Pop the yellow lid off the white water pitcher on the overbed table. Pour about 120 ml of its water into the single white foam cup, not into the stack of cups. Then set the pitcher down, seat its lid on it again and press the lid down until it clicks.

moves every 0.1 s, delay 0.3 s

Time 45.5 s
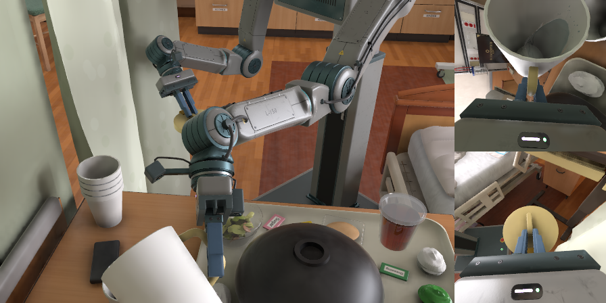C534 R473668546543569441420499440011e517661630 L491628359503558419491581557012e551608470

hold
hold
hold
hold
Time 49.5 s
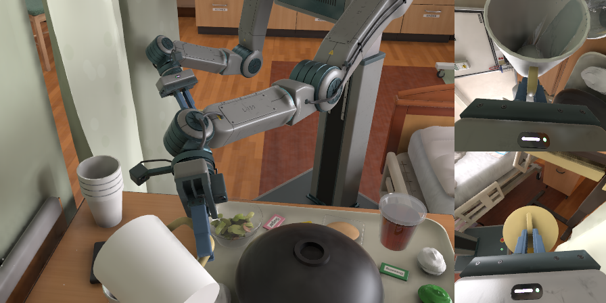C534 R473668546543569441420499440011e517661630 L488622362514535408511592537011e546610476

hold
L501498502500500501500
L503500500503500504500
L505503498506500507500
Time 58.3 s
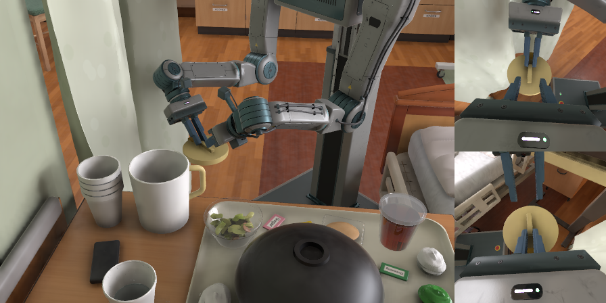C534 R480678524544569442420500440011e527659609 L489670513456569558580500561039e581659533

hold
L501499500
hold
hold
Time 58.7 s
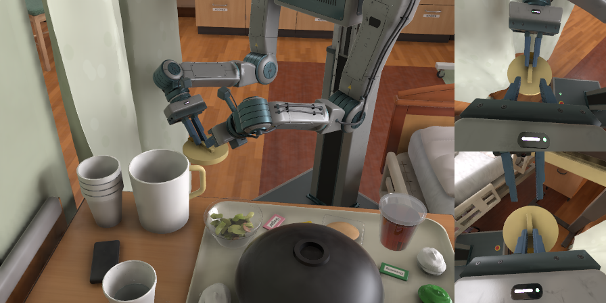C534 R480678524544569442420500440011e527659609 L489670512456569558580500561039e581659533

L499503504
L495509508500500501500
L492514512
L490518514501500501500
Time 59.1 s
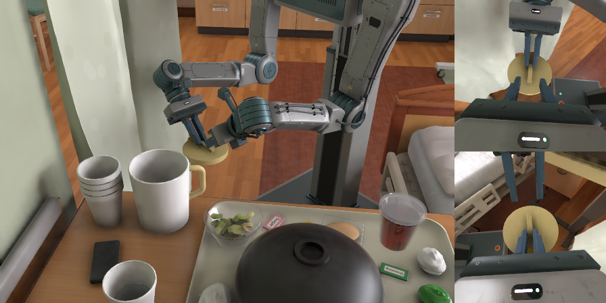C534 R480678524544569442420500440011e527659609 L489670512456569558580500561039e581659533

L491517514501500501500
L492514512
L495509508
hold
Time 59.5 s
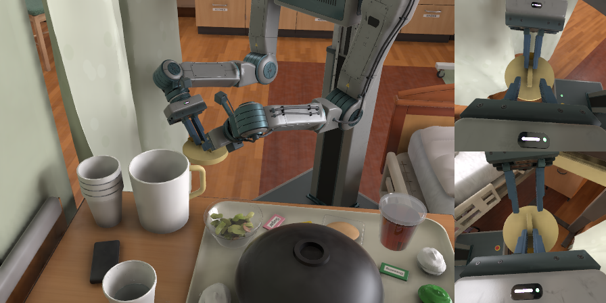C534 R480678524544569442420500440011e527659609 L486675516456568559580500560039e581659537

hold
L501499501500500500460
hold
hold
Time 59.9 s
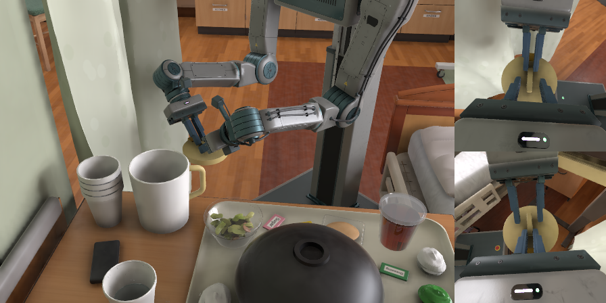C534 R480678524544569442420500440011e527659609 L484678519455567559580500560039e580659540

hold
hold
hold
hold
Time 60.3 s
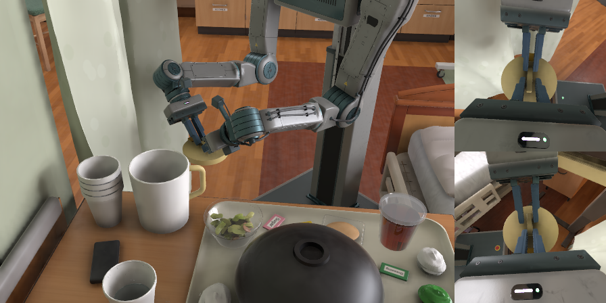C534 R480678524544569442420500439011e527659609 L485678519455567559580500561012e580659540

hold
R500499500500501500529
hold
hold
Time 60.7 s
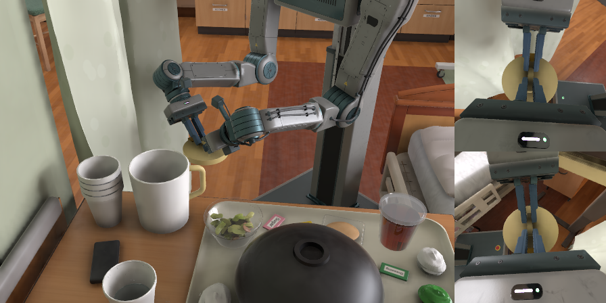C534 R480678524544569442421500439011e527659609 L484678519455567559580500561010e580659540

hold
hold
hold
R500497503
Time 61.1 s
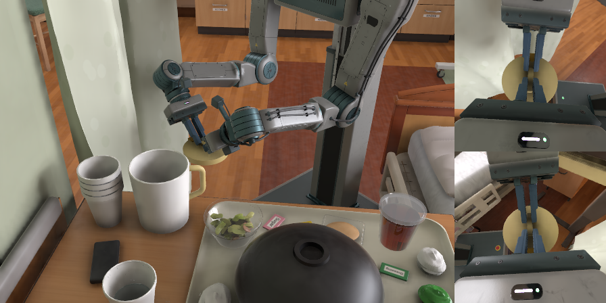C534 R480678524544569442420500440019e527659609 L485678519455567559580500560010e580659540

R496491509
R492485517 L501499497
R491483528 L503497488
R494485537 L504493476500499500500
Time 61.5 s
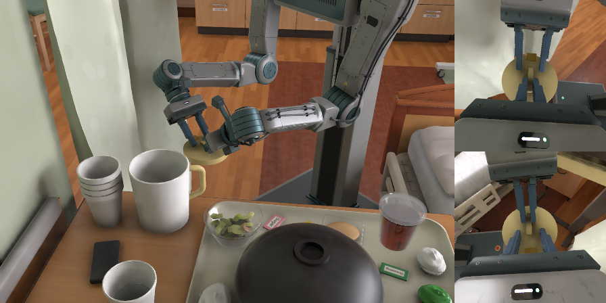C534 R480678524544569442420500440040e527659609 L485678519455567559580500560010e580659540

R501492543 L504480464500496500500
R506498545 L503467456499494500500
R508502541 L500453456499491500500
R508503534 L497446459499490500500
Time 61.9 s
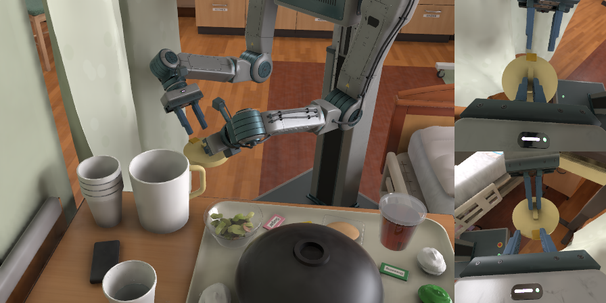C534 R477673534543569442420500440040e524660616 L485677514455568558579500561010e580659537

R505502521 L494442463500489500500
L493441464500489500500
R501499502 L493441463500488500500
L493442462500487500500
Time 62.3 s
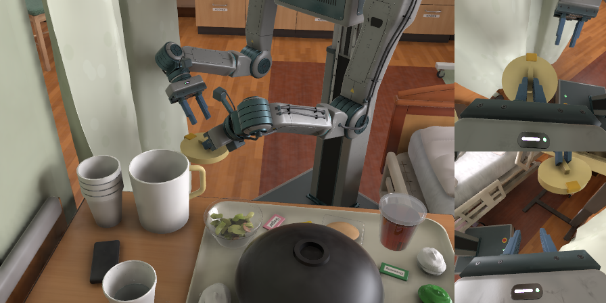C534 R480674548543569442420500440040e525662631 L485662499449568553572500569010e580657522

L491446460500484500500
L489449458500481500500
L487454456500478500500
L486459455500477500500
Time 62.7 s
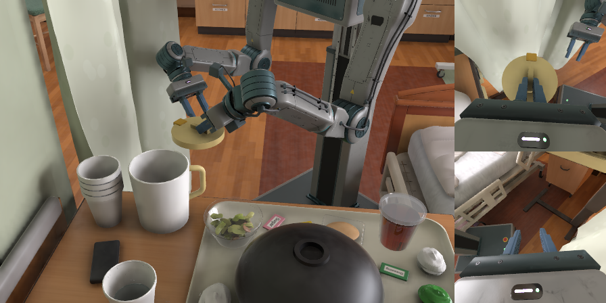C534 R480674549543569442420500440040e525662634 L481642485442568545561500579010e576652508

L486463455500476500500
L486468454499476500500
L486477452499476500500
L486488449499476501500
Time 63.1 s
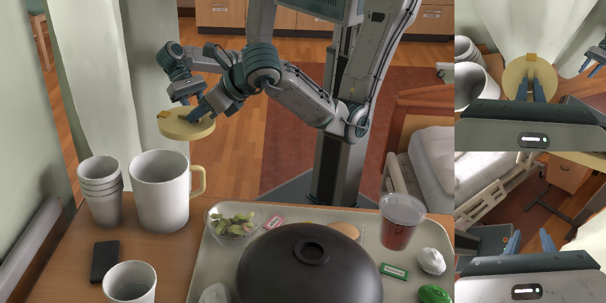C534 R480674549543569442420500440040e525662634 L476626470433568529539499592010e571646496

L485500445500477501500
L485508444500478501500
L487513451499483500500
L491513463499489500500
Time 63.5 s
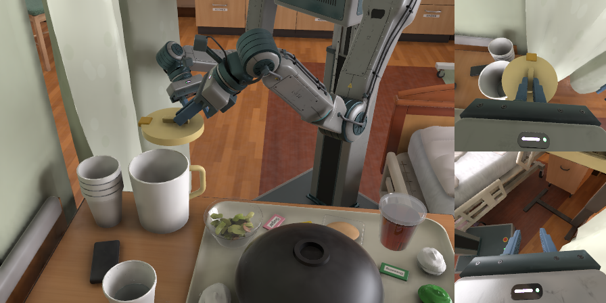C534 R480674549543569442420500440040e525662633 L471619453427568508511500599010e567640490

L495508479499494500500
hold
hold
hold
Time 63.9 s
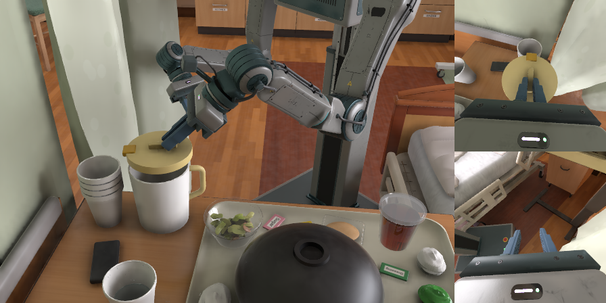C534 R480674549543569442420500440040e525662633 L466623436427568495492500600010e565636486

hold
hold
L500502501
L500504501500500499500
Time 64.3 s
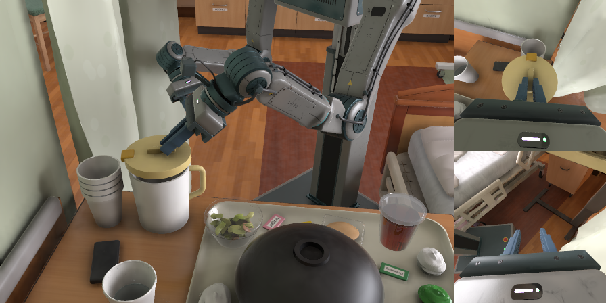C534 R480674549543569442420500440040e525662634 L466624435427568493491500600010e565636486

L500506501
L500507501
L500507501
L501507501
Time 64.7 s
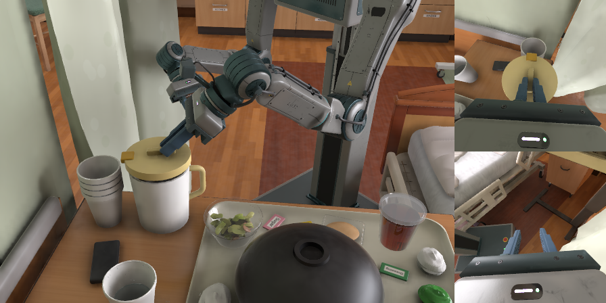C534 R480674549543569442420500440040e525662633 L466625435427569493491500600010e565636486

L501506501
L501507501
hold
hold
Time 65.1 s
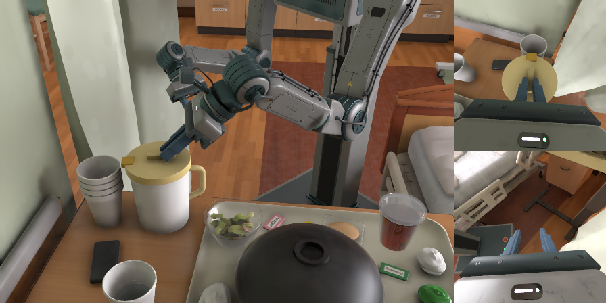C534 R480674549543569442420500440040e525662633 L465628435428569493491501600010e566637487

hold
hold
hold
hold
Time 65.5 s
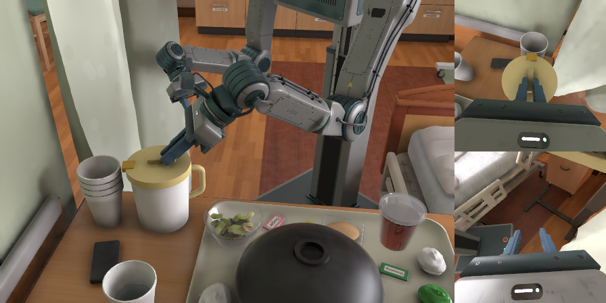C534 R480674549544569442420500440040e525662633 L465630435428569493491500600010e566638487

hold
hold
L501502501
L501505501
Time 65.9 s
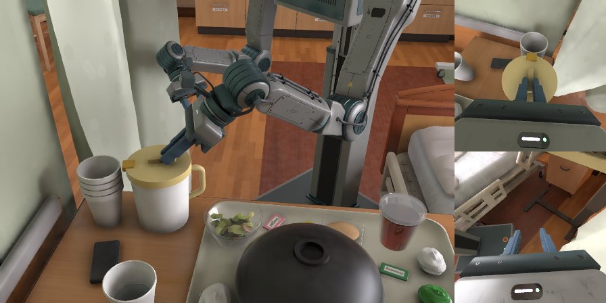C534 R480674549543569442420500440040e525662633 L465630435428569493491500600010e566638487

L501507501
L501508501
L501510501
L501512501
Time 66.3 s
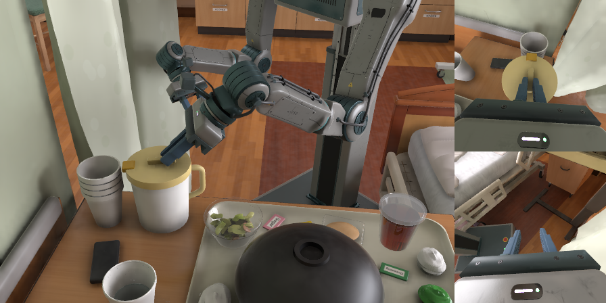C534 R480674549543569442420500440040e525662633 L465631435427568493491500600010e567638488

L500512500
hold
hold
hold
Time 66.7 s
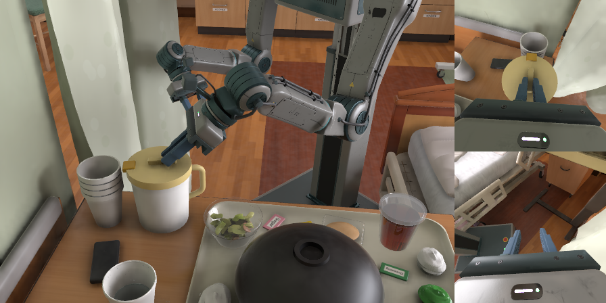C534 R481674549543569442420500440040e525662633 L466631435427567493491501600010e567638488

L500506501
L500501501501500498533
L500499501
hold
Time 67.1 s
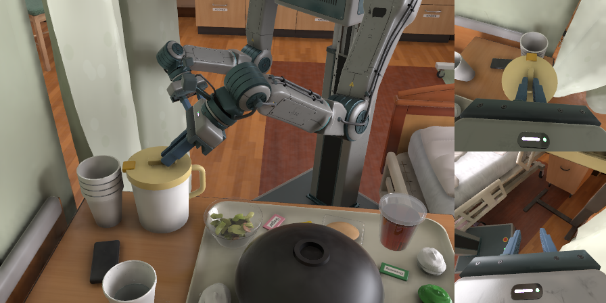C534 R480674549543569442420500440040e525662633 L466631435427568493491501600010e567638488

L501499501
hold
hold
L502498501
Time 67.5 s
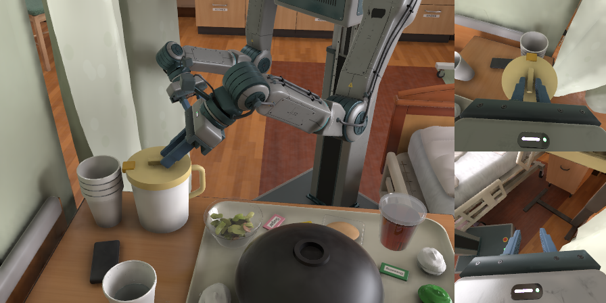C534 R480674549543569442420500440040e525662633 L465631435428569493491500600032e567638488

L509492502
L519485503
L531478504
L541476506
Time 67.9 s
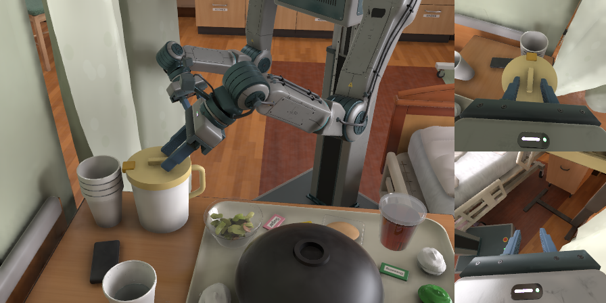C534 R480674549543569442420500440040e525662633 L466631435428569493491500600043e567638488

L547478506
L549482506
L545487506500501500500
L537489505
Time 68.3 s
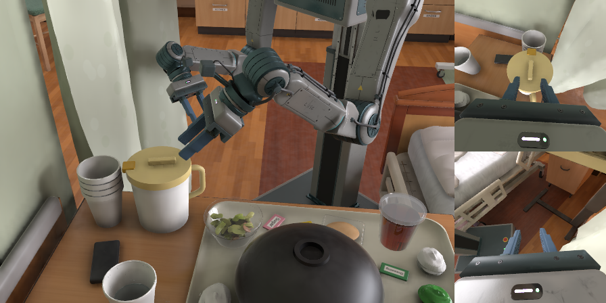C534 R480674549544569442420500440040e525662633 L476624436428569493491500600043e573639484

L523493504
hold
hold
hold
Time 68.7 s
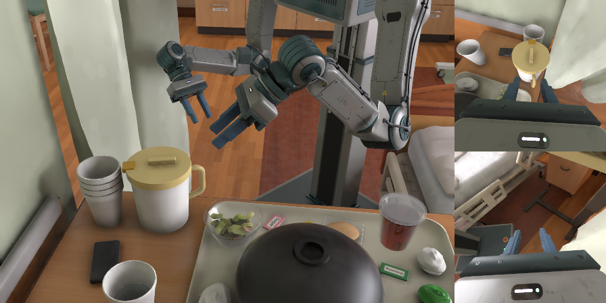C534 R480674549543569442420500440040e525662634 L491619437428569493491500600043e589639478

hold
hold
hold
hold
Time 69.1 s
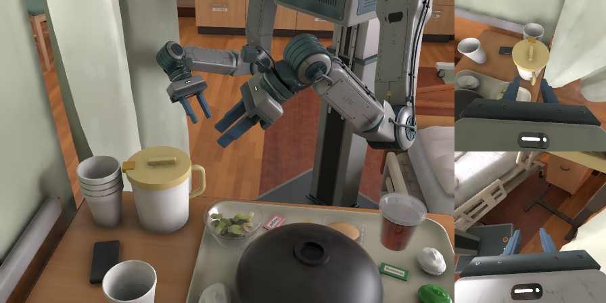C534 R480674549543569442420500440040e525662633 L493619438428569494491500600043e592639477

hold
hold
hold
hold
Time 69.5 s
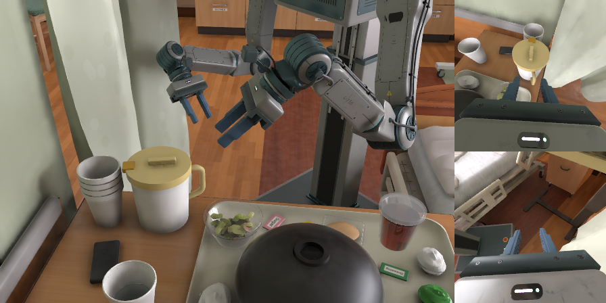C534 R480674549543569442420500440040e525662633 L493619438428569494491500600043e592639477

hold
hold
hold
hold
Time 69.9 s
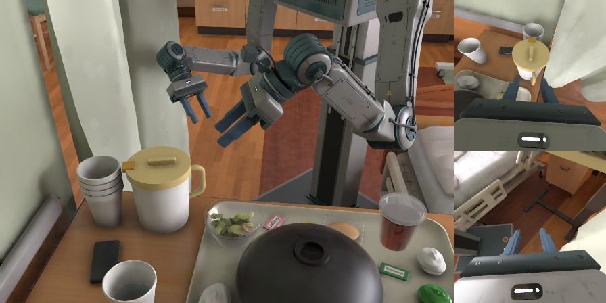C534 R480674549543569442420500440040e525662633 L493619438428569494491500600043e592639477

hold
hold
hold
hold
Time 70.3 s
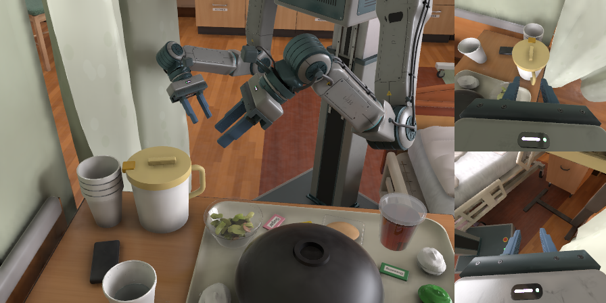C534 R480674549543569442420500440040e525662633 L493619438428569494491500600043e592639477

done
